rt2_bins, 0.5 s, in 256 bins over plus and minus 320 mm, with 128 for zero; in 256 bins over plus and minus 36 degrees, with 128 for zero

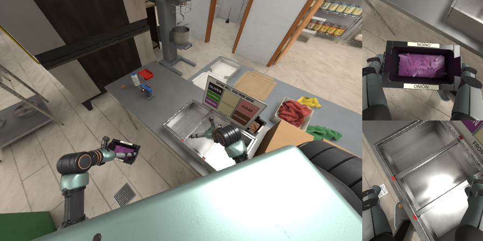R 389 -257 1077, 55 0 -84, 0 -100 0, 126, tips 0 -92 135, 12 91 136, -12 91 135. L 432 213 1072, 43 -29 -86, -55 -84 0, 126, tips 0 83 141, 12 -81 142, -12 -83 141. Base. Camera 119 -21 1689, 53 -18 -83, -31 -95 0

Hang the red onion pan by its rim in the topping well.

0 128 128 128 128 128 128 0 128 128 128 128 128 128 128 128 128 128 128 128 128 128 128 0 128 128 128 128 128 128 128 128 128 138 117 96
